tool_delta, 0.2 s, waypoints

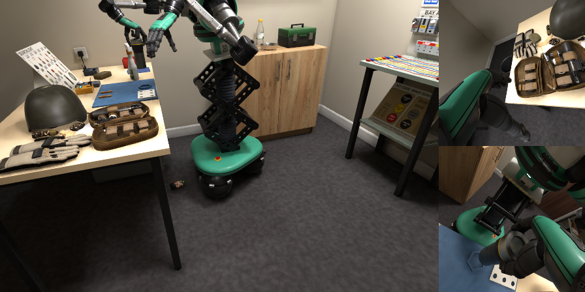R -462 203 1481, 0 100 0, 97 0 23, 53, tips 15 14 124, 24 82 125, 6 82 125, -10 42 56, -22 42 51. L -230 175 1039, 0 100 -1, 69 1 73, 96, tips 15 12 123, 21 -106 124, 4 -106 125, -12 -107 122, -28 -104 102. Base. Camera 1207, -3 51 86, 100 5 0

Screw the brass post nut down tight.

R505494500500500509485t501517497i499492499m500491498r500500501l501500500 L500501500 B500500500
